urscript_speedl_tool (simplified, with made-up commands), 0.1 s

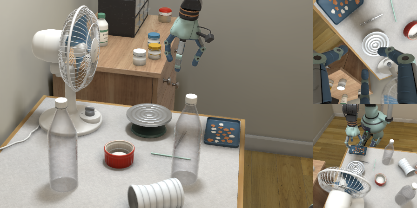R 106 612 1515, -9 100 4, -95 -7 -31, 69, tips 0 -49 147, 34 20 147, -34 20 147. Camera 1596, 2 45 89, 100 -5 0

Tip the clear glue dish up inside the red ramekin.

speedl(in_tool([0.050, 0.091, 0.076, -0.20, -0.05, 0.66]), a=5)
rq_move(168)
set_thumb([0.000, 0.040, 0.000])
set_index([-0.028, -0.017, 0.001])
set_middle([0.028, -0.017, 0.001])
